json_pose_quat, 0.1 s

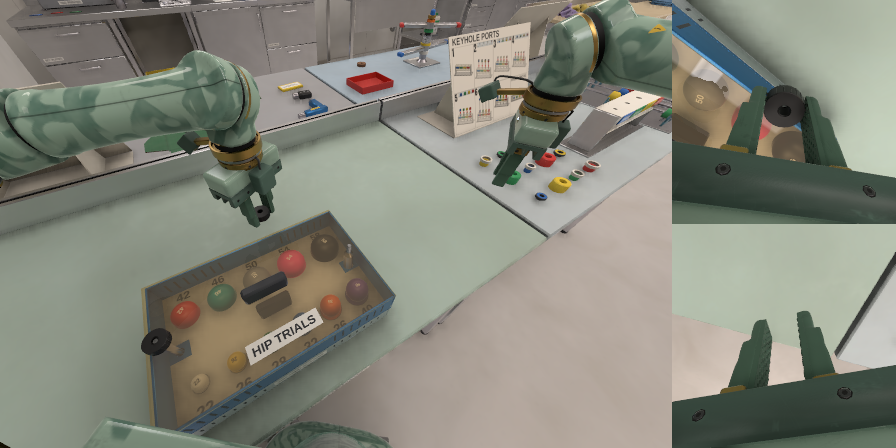R 610 -253 162, 0 -1 -100, 94 -33 0, 24. L 475 194 128, 1 0 -100, 93 -37 1, 31. Base. Camera 192 11 456, 64 9 -76, 14 -99 0
{"right": {"position": [0.610, -0.253, 0.162], "rotation": [0.003, 0.816, 0.578, -0.001], "gripper": 0.024}, "left": {"position": [0.475, 0.194, 0.128], "rotation": [0.002, 0.828, 0.560, 0.003], "gripper": 0.031}, "base": [0.000, 0.000, 0.000]}

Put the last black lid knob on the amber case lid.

{"right": {"position": [0.611, -0.253, 0.161]}, "left": {"position": [0.461, 0.131, 0.135], "rotation": [0.004, 0.829, 0.560, 0.002], "gripper": 0.021}}
